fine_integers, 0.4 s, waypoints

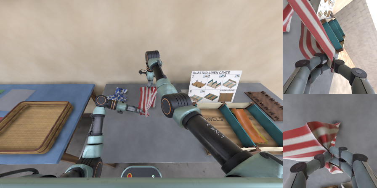R 659 -62 215, -1 0 -100, 98 -22 -1, 0, tips 0 -6 143, 12 7 145, -12 7 145. L 453 10 197, -3 -94 -34, -58 -26 77, 0, tips 0 6 145, 12 -5 147, -12 -4 146. Base. Head 0 48. Camera 131 0 715, 67 0 -74, 0 -100 0
65902,-6245,21483,-24430,-19617,58,0,0,-618,14260,1151,676,14469,-1152,678,14483,45303,1029,19733,18437,-6093,3814,0,0,607,14538,1151,-511,14687,-1152,-379,14646,0,0,0,-7,8380

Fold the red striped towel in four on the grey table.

66267,-6570,16090,-24504,-19595,15,0,0,1590,12939,1152,-1153,13506,-1151,-1177,13502,45540,801,19651,18401,-6131,3855,0,0,-2352,12603,1151,1856,13319,-1152,1972,13318,16,-5,0,-7,8375
